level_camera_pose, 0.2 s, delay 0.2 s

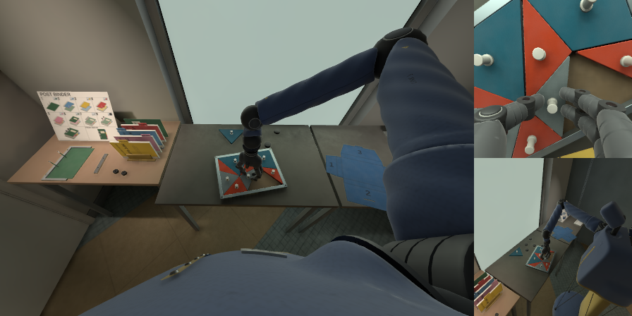R 62 725 441, 1 100 -1, 92 -1 -39, 24, tips 0 -25 176, 15 19 177, -15 24 178. Base. Camera 767, 0 80 60, 100 0 0
R516681360501600499592499461024t500500500i500500500m500500500 B500500500

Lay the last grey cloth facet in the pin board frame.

R515674361501600499592498461025t500501501i500502501m500499500
